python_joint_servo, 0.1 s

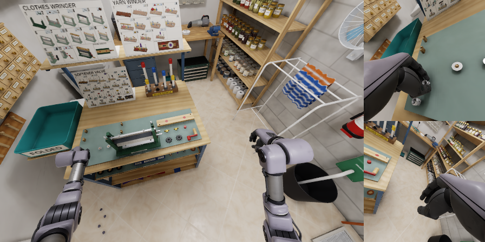R joints 13 21 126 13 -98 17, 490 -356 291, 5 -2 -100, 99 -14 5, 16, tips 15 31 124, 22 63 125, 5 62 125, -11 40 66, -27 38 59. L joints 25 32 42 11 -40 31, 512 660 32, -1 0 -100, -71 -71 0, 11, tips 15 -32 125, 21 -58 126, 5 -58 125, -11 -40 66, -27 -37 59. Torso joints 649. Base. Head 0 55. Camera 232 0 852, 57 0 -82, 0 -100 0
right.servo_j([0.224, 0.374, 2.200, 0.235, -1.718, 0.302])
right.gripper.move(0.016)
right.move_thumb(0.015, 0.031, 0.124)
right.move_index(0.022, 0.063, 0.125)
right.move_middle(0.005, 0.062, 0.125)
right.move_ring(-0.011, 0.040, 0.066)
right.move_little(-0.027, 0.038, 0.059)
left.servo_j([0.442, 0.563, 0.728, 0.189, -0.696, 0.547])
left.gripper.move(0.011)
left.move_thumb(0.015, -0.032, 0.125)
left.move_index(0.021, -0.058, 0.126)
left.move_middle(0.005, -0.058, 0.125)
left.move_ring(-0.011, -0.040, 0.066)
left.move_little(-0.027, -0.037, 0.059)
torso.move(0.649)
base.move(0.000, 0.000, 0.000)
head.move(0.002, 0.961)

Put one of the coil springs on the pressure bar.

right.move_thumb(0.015, 0.031, 0.125)
right.move_index(0.021, 0.062, 0.125)
right.move_middle(0.005, 0.062, 0.126)
left.servo_j([0.439, 0.564, 0.735, 0.191, -0.701, 0.549])
left.gripper.move(0.000)
left.move_thumb(0.015, -0.043, 0.122)
left.move_index(0.021, -0.054, 0.125)
left.move_middle(0.005, -0.057, 0.124)
left.move_ring(-0.011, -0.040, 0.063)
left.move_little(-0.027, -0.037, 0.057)
